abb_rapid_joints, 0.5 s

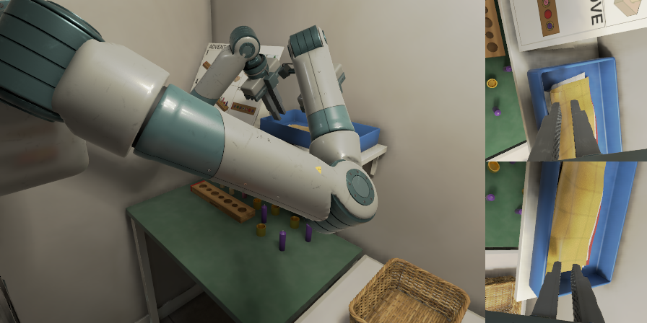R joints 52 30 -33 113 35 -107 -49, 710 -240 456, 58 0 -81, 81 0 58, 16. L joints 52 -9 -36 97 2 -115 128, 709 -42 456, 58 0 -82, 82 1 58, 16. Torso joints 915. Base. Camera -4 -648 705, 62 67 -41, 74 -68 0
T_ROB_R: MoveAbsJ [51.8,30.1,-32.7,112.7,35.4,-107.2,-49.2], vmax, fine, tool0;
T_ROB_R: g_MoveTo 15.9;
T_ROB_L: MoveAbsJ [51.5,-9.2,-35.7,97.1,2.1,-115.4,128.0], vmax, fine, tool0;
T_ROB_L: g_MoveTo 15.9;
Set_torso [914.6];
Set_base [0.0,0.0,0.0];

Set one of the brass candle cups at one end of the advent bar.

T_ROB_R: MoveAbsJ [51.2,32.6,-33.0,119.3,33.0,-104.8,-46.7], vmax, fine, tool0;
T_ROB_L: MoveAbsJ [51.0,-8.3,-38.3,103.2,-1.6,-115.0,128.7], vmax, fine, tool0;
Set_torso [915.8];
